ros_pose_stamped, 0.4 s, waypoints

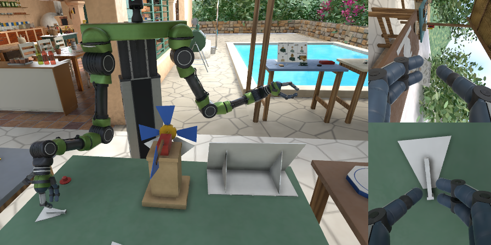R 453 -504 69, -4 1 -100, -96 28 4, 18, tips 0 -18 146, 12 17 146, -12 17 146. L 284 881 334, 70 71 -6, 8 1 100, 17, tips 0 18 145, 12 -17 147, -12 -16 146. Base. Camera 1340 -194 797, -85 28 -44, 33 95 -2
right_pose: {position: {x: 0.4529, y: -0.5039, z: 0.0693}, orientation: {x: 0.601, y: -0.799, z: -0.016, w: 0.012}}
right_gripper: {position: 0.0178}
right_thumb: {thumb_x: 0.0000, thumb_y: -0.0181, thumb_z: 0.1455}
right_index: {index_x: 0.0115, index_y: 0.0168, index_z: 0.1465}
right_middle: {middle_x: -0.0115, middle_y: 0.0168, middle_z: 0.1465}
left_pose: {position: {x: 0.2842, y: 0.8812, z: 0.3338}, orientation: {x: 0.293, y: 0.667, z: 0.638, w: 0.247}}
left_gripper: {position: 0.0170}
left_thumb: {thumb_x: 0.0000, thumb_y: 0.0176, thumb_z: 0.1453}
left_index: {index_x: 0.0115, index_y: -0.0166, index_z: 0.1466}
left_middle: {middle_x: -0.0115, middle_y: -0.0164, middle_z: 0.1462}
base: {forward: 0.0000, left: 0.0000, turn_left: 0.000}

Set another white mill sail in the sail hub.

right_pose: {position: {x: 0.4523, y: -0.5037, z: 0.0190}, orientation: {x: 0.598, y: -0.801, z: -0.016, w: 0.013}}
right_gripper: {position: 0.0176}
right_thumb: {thumb_x: 0.0000, thumb_y: -0.0172, thumb_z: 0.1448}
right_middle: {middle_x: -0.0115, middle_y: 0.0162, middle_z: 0.1463}
left_pose: {position: {x: 0.2842, y: 0.8810, z: 0.3338}, orientation: {x: 0.293, y: 0.668, z: 0.638, w: 0.248}}
left_gripper: {position: 0.0174}
left_thumb: {thumb_x: 0.0000, thumb_y: 0.0173, thumb_z: 0.1452}
left_index: {index_x: 0.0115, index_y: -0.0169, index_z: 0.1467}
left_middle: {middle_x: -0.0115, middle_y: -0.0165, middle_z: 0.1462}
base: {forward: 0.0000, left: 0.0001, turn_left: 0.000}
